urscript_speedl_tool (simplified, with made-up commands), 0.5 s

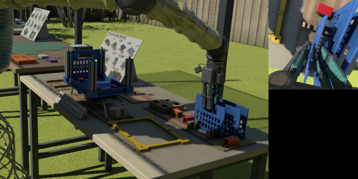R 325 434 1391, 0 100 0, 85 0 53, 24. Base. Camera 562, 1 27 96, 100 -5 0

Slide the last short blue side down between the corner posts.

speedl(in_tool([0.000, 0.001, 0.002, 0.00, 0.00, 0.00]), a=5)
rq_move(255)
set_base([0.000, 0.000, 0.000])
